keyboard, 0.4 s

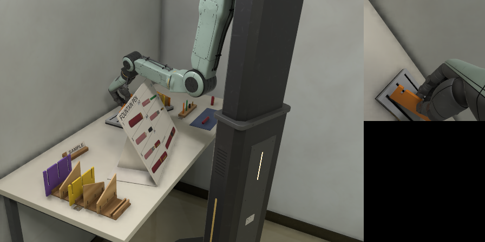R -221 708 1576, 30 91 29, -89 16 42, 0, tips 20 46 148, 31 64 150, 8 65 150, -14 51 68. Base. Camera 817, 3 45 89, 100 -6 0

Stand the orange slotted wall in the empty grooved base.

> f4 s1
